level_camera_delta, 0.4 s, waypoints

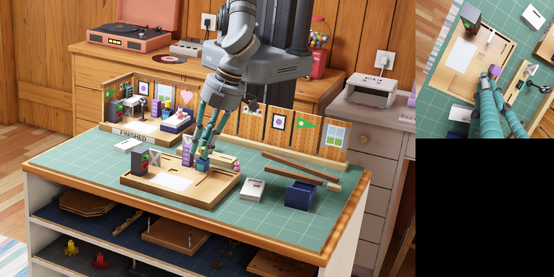R 24 593 1342, -26 96 0, -70 -19 69, 23. Base. Camera 681, 3 38 92, 100 -7 0

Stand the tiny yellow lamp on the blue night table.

R499503503493500497494 B500500500
